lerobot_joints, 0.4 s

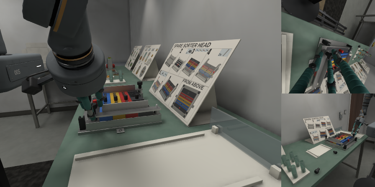R joints 97 -83 41 129 54 50 -151, 324 -31 83, 1 65 -76, -87 37 31, 37. Torso joints 813. Base. Camera 373 -453 248, 21 93 -30, 97 -23 -2
{"j1.pos": 96.6, "j2.pos": -83.2, "j3.pos": 41.5, "j4.pos": 129.3, "j5.pos": 54.1, "j6.pos": 50.4, "j7.pos": -151.5, "grip.pos": 29, "t1.pos": 813.1, "forward.pos": 0.0, "left.pos": 0.0, "turn_left.pos": 0.0}

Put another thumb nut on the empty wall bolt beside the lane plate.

{"j1.pos": 92.2, "j2.pos": -79.3, "j3.pos": 36.5, "j4.pos": 130.3, "j5.pos": 44.7, "j6.pos": 53.1, "j7.pos": -144.6, "grip.pos": 44, "t1.pos": 813.1, "forward.pos": 0.0, "left.pos": 0.0, "turn_left.pos": 0.0}
